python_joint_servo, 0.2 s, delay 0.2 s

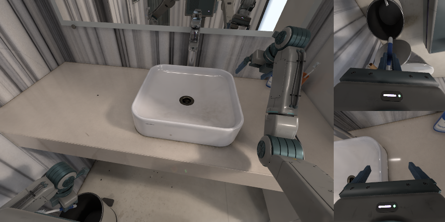R joints 58 6 77 16 -107 5, 792 -253 993, 45 18 -87, 4 -98 -18, 110. L joints -30 46 123 32 -105 -5, 223 456 636, -28 24 -93, -47 -88 -8, 13. Torso joints 637. Head 10 45. Camera 134 15 1350, 70 12 -70, 17 -99 0
right.servo_j([1.009, 0.103, 1.344, 0.285, -1.873, 0.079])
right.gripper.move(0.110)
left.servo_j([-0.518, 0.800, 2.144, 0.562, -1.839, -0.088])
left.gripper.move(0.013)
torso.move(0.637)
head.move(0.173, 0.777)

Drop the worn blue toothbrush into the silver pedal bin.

right.servo_j([1.009, 0.102, 1.343, 0.284, -1.872, 0.078])
left.servo_j([-0.483, 0.518, 1.836, 0.082, -1.578, -0.367])
left.gripper.move(0.000)
